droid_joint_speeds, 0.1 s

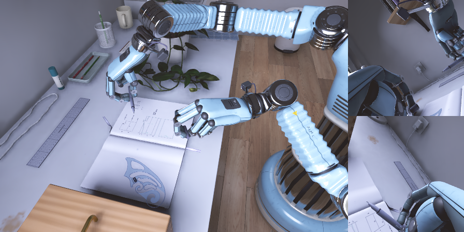R joints 72 75 -33 80 63 -80 35, 693 -400 851, -24 6 -97, 92 -30 -24, 5, tips 15 74 127, 25 94 126, 6 96 126, -10 64 58, -22 63 51. L joints 68 9 -50 108 -19 -82 59, 618 -182 855, 49 -16 -86, -83 22 -51, 4, tips 16 -75 127, 26 -96 127, 7 -96 127, -10 -64 58, -22 -63 51. Torso joints 189. Camera 821 144 1317, -32 -61 -73, -87 50 -4

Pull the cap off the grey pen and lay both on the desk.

[-0.26, 0.03, 0.08, -0.42, -0.03, 0.72, -0.55, 1.00, 0.000, 0.000, 0.000, 0.000, 0.000, 0.000, 0.000, 0.000, 0.000, 0.000, 0.000, 0.000, 0.000, 0.000, 0.000, 0.16, -0.44, 0.13, -0.16, 0.31, -0.79, -0.10, 1.00, 0.000, 0.000, 0.000, 0.000, 0.000, 0.000, 0.000, 0.000, 0.000, 0.000, 0.000, 0.000, 0.000, 0.000, 0.000, 0.000]
